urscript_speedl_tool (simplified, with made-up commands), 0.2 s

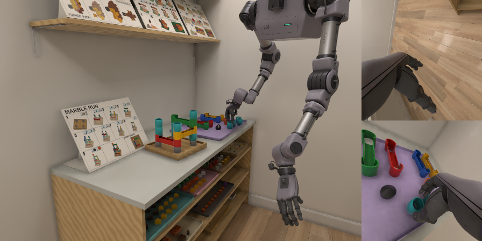R 340 423 1701, 0 100 0, -23 0 97, 50, tips 15 14 124, 23 79 125, 5 80 125, -11 40 66, -27 38 59. L 428 562 843, 53 84 -12, 64 -31 70, 96, tips 15 12 123, 26 -105 124, 5 -106 125, -16 -106 122, -40 -102 103. Base. Camera 1224, 0 24 97, 100 0 0

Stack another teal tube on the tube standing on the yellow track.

right: speedl(in_tool([-0.003, -0.002, 0.054, 0.00, 0.00, 0.00]), a=5)
right: rq_move(141)
right: set_thumb([-0.001, 0.025, -0.002])
right: set_index([-0.002, -0.028, 0.000])
right: set_middle([0.000, -0.027, 0.000])
right: set_ring([0.000, 0.000, 0.000])
right: set_little([0.000, 0.000, 0.000])
left: speedl(in_tool([0.000, 0.000, 0.000, 0.00, 0.00, 0.00]), a=5)
left: rq_move(0)
left: set_thumb([0.000, 0.000, 0.000])
left: set_index([0.000, 0.000, 0.000])
left: set_middle([0.000, 0.000, 0.000])
left: set_ring([0.000, 0.000, 0.000])
left: set_little([0.000, 0.000, 0.000])
set_base([0.000, 0.000, 0.00])
